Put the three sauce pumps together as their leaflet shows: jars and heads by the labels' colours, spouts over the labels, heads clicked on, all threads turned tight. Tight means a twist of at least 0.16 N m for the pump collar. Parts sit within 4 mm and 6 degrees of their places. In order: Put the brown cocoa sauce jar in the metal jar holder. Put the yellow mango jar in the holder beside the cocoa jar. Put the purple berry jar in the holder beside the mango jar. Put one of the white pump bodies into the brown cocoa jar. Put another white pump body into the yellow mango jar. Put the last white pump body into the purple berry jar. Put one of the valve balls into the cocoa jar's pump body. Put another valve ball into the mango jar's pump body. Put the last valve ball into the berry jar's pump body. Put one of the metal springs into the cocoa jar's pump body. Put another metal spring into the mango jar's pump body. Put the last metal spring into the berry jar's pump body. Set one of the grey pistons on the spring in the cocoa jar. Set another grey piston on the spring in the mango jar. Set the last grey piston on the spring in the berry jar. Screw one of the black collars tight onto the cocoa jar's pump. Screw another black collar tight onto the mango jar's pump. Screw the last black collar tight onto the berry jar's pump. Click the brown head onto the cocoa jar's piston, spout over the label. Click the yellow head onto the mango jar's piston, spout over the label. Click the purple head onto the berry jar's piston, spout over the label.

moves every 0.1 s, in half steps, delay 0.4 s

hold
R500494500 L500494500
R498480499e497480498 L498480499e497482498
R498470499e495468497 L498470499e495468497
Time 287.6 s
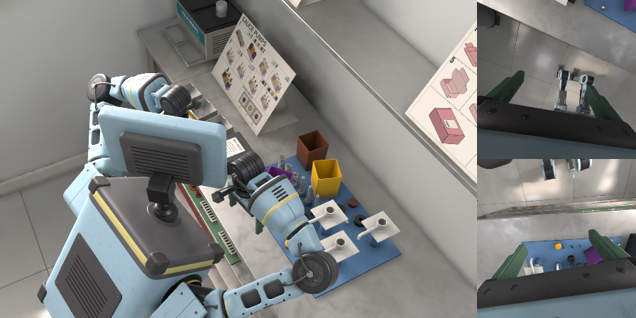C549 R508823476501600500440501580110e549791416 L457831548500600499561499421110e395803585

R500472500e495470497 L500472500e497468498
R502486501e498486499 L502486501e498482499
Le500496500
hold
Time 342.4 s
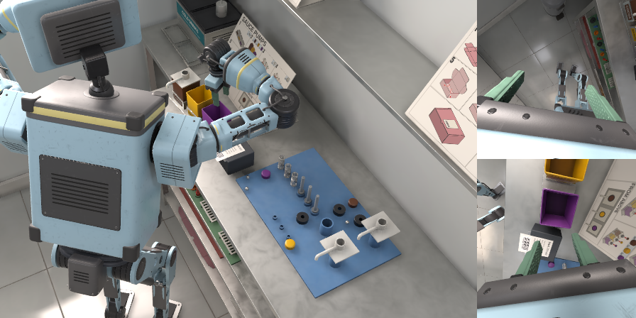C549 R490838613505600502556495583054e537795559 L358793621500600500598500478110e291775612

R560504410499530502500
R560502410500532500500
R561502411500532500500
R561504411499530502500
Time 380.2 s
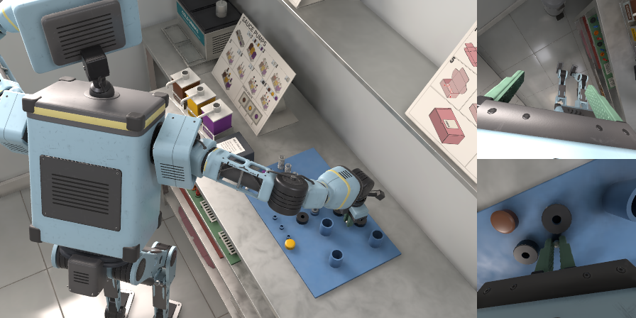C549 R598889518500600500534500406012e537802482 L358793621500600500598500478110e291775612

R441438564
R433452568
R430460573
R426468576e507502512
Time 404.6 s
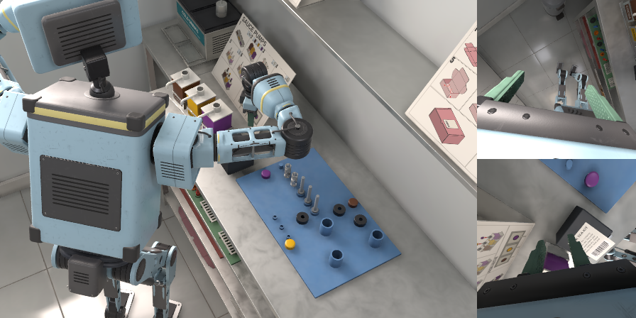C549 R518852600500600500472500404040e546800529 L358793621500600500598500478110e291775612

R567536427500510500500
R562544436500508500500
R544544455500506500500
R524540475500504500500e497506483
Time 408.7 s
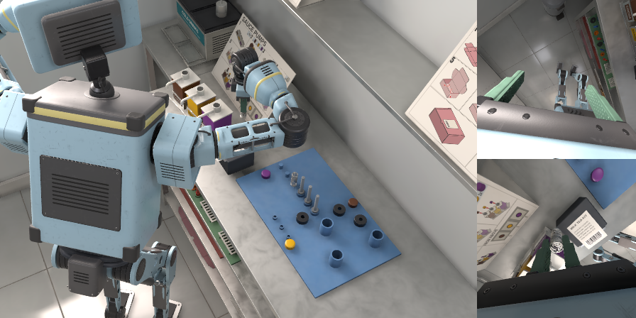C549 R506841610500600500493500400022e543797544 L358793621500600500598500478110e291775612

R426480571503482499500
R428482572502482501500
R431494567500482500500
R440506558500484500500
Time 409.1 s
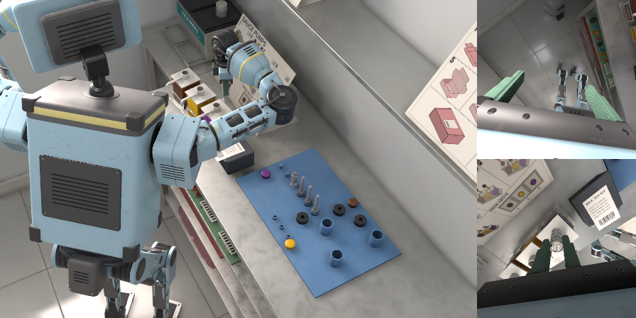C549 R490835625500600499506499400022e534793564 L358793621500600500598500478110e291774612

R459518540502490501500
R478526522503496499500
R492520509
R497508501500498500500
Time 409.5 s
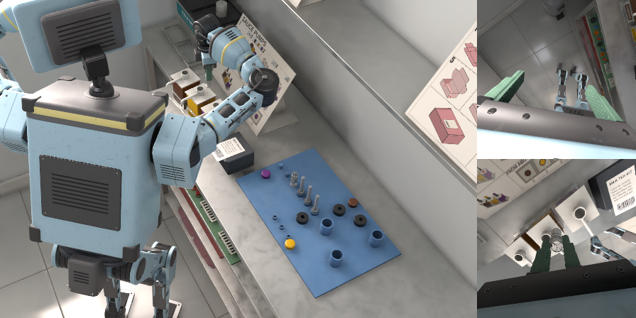C549 R474832640500600499520499402022e520791581 L358793621500600500598500478110e291775612

R500500500
hold
R500502500500500500506
R498512499
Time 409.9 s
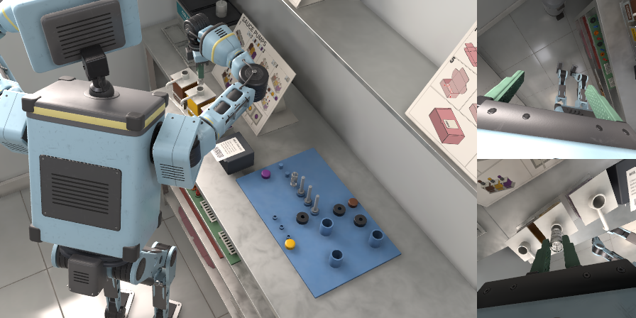C549 R468836646500600500524500403022e514793586 L359793621500600500598500478110e291775612

R498522499
R498526499
R500528500501500503500
R500534500
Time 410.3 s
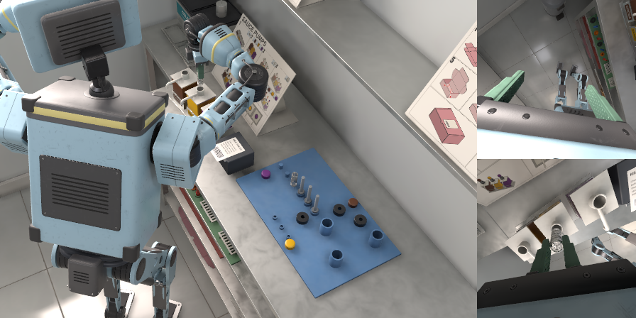C549 R468836646500600500525500403022e514793586 L358793621500600500598500478110e291775612

R500540500
R497544501
R500544500
R500526500
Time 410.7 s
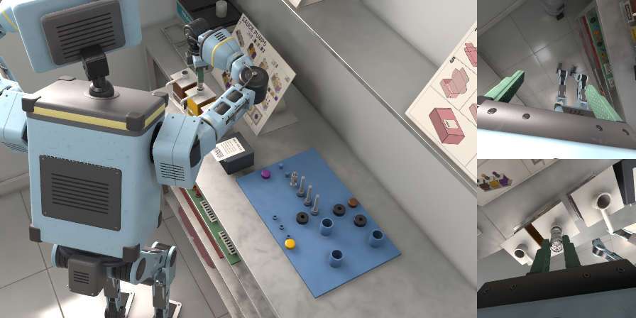C549 R467841646499600500525500403022e514796586 L358793621500600500598500478110e291775612

R500508500
hold
hold
R500500500500500500512
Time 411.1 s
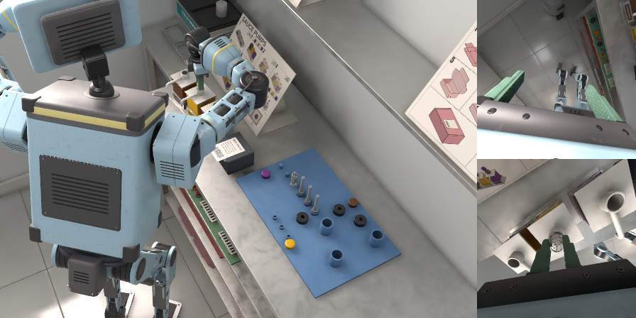C549 R467851646499600500525500403022e515801586 L358793621500600500598500478110e291775612

hold
hold
hold
hold
hold
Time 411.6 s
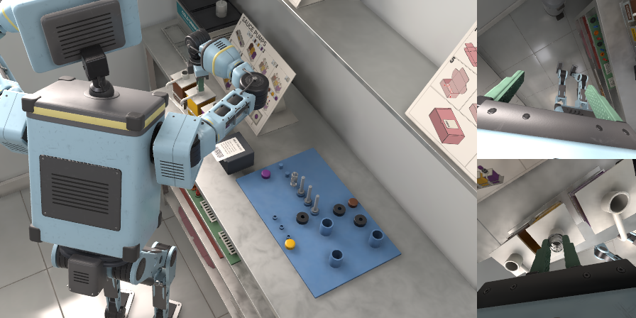C549 R467852646499600500525500403034e515801586 L358793621500600500598500478110e291775612

R504476498
R509452489500498500500
R525446473500492500500e525468481
R543458457498484499500
R560474439498478499500
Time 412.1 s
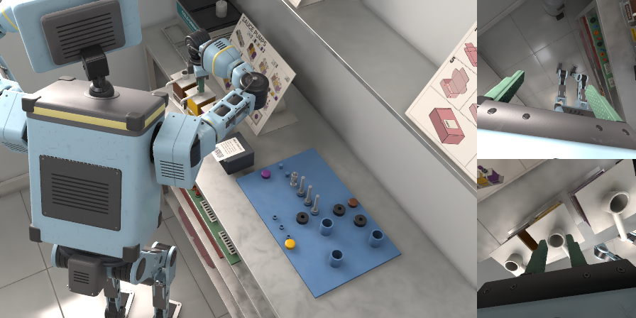C549 R467851646499600500525500403034e515801586 L358793621500600500598500478110e291775612

R569490428500476500500
R574504424499476502500
R573510426499474502506
R573516426498474499500
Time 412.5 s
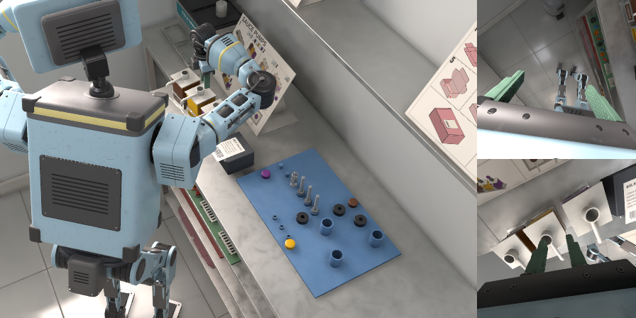C549 R474841639500600500533500406034e520796581 L358793621500600500598500478110e291775612

R573520426498476499500
R571520425500476500500
R571520425500474500500
R572520428498474499500
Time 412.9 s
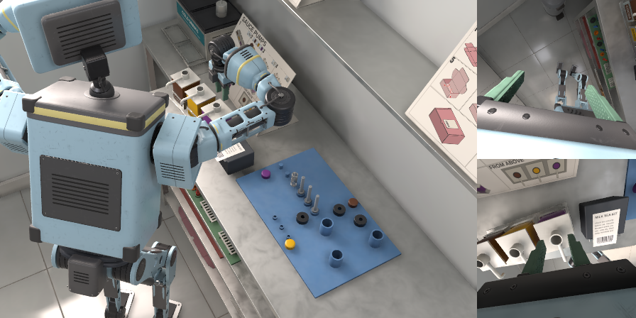C549 R491842623499600501551501414040e534797564 L359793621500600500598500478110e291775612

R572522428497474501500
R572520428499476502500
R573520426500476500500
R571520425500474500500
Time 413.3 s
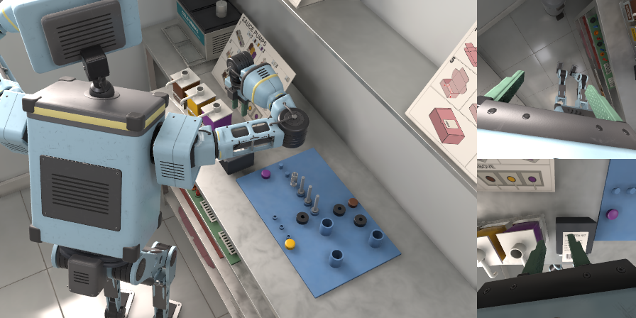C549 R507847607500600501566501425040e543799543 L358793621500600500598500478110e291775612

R571520425500474500500
R573522426498474499500
R572522428498476499500e485494418
R570526427500476500500e480498422
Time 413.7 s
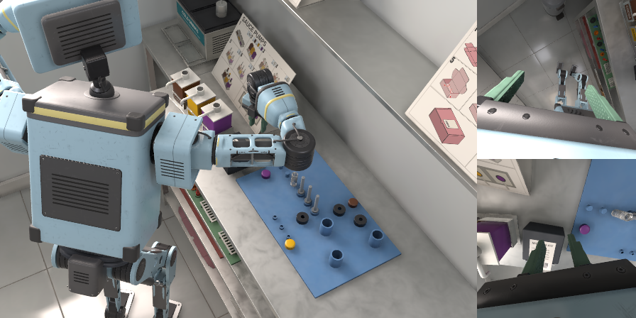C549 R523851591500600500579501439040e546799520 L358793621500600500598500478110e291775612

R569530428500476500500e477496430
R566536433500476500500e478494442
R560544439500478500500e480496453
R542544458500486500500
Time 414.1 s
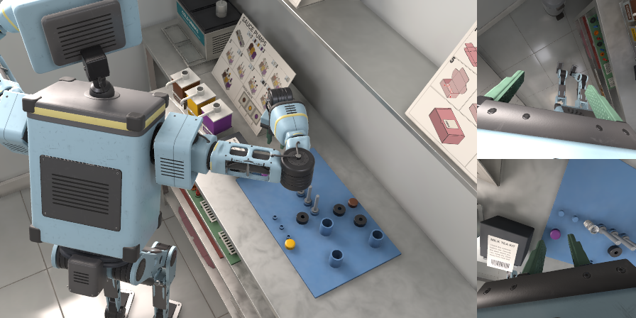C549 R539856575500600500589500455040e544797501 L358794621500600500598500478110e291775612

R523540477500492500500
R508524491
R502508497
R500500500
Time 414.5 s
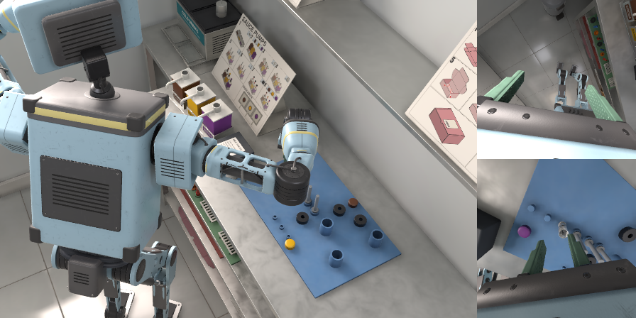C549 R553865561499600500596501471040e539797487 L358793621500600500598500478110e291775612

hold
R499502502e502490504 Le493492496
R501520503499498497500
R502540504499496497500
R501546503
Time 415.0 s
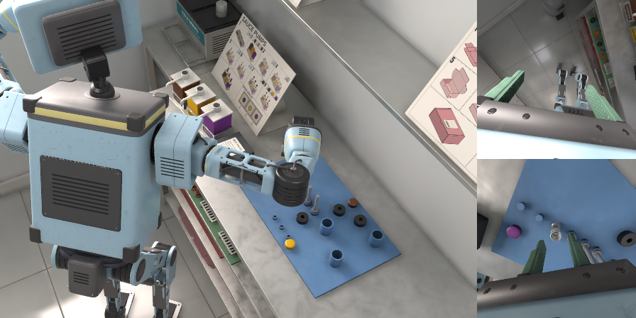C549 R554869559499600500596501473040e539796486 L358793621500600500598500478110e291775612

R502534501
R500520500
R500506500
hold
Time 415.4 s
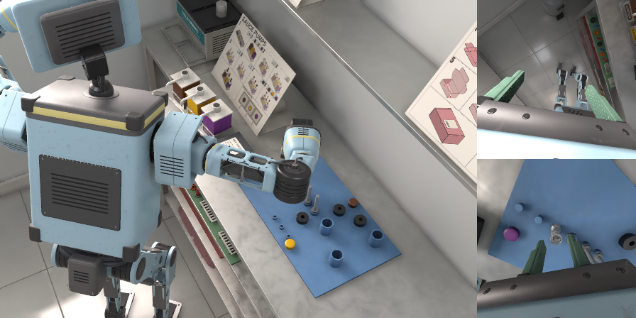C549 R554874559500600500597499474040e540795488 L358794621500600500598500478110e291774612

R500500500500500500460
hold
hold
hold
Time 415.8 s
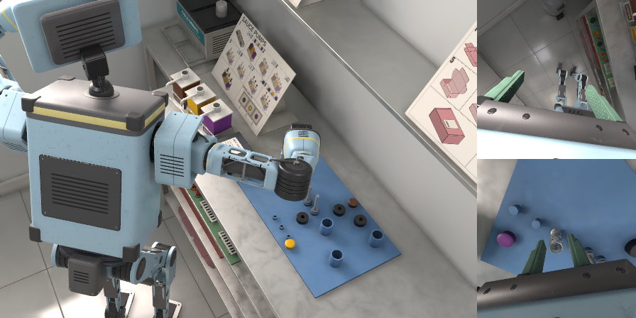C549 R555878560501600500597499475040e541796490 L358793621500600500598500478110e291774612

hold
hold
R500472500
R499442502
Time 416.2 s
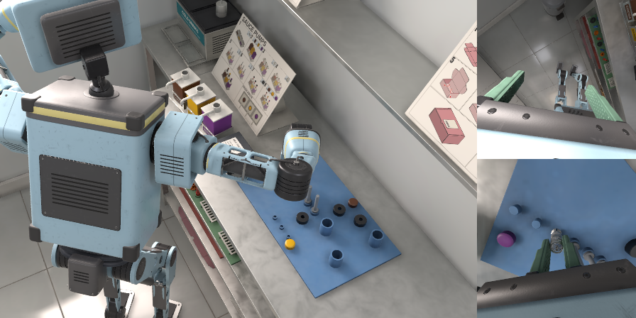C549 R555878560501600500597499475022e541796490 L358793621500600500598500478110e291774612

R491424511
R478418522
R460422538e508510517
R443432553
R434442564
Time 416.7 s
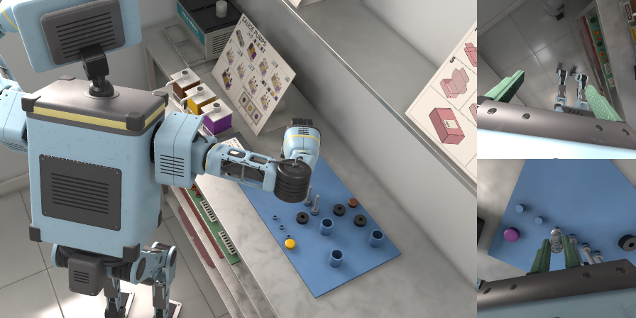C549 R554870560501600500597499475022e540795488 L358793621500600500598500478110e291774612

R429452568
R425460570500502500500
R422464571
R422466571
